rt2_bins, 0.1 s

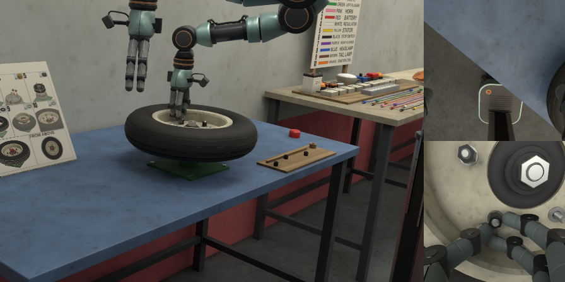R 557 -327 136, 0 0 -100, 37 93 0, 2, tips 0 -10 145, 12 16 147, -12 0 142. L 638 90 314, 0 0 -100, 0 -100 0, 126, tips 0 75 145, 12 -74 147, -12 -74 147. Base. Camera 506 1303 528, -3 -96 -27, -100 1 9

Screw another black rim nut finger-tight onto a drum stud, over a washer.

0 128 128 128 128 128 128 232 128 126 129 128 128 128 128 133 129 128 128 128 128 128 128 0 128 128 128 128 128 128 128 128 128 128 128 128
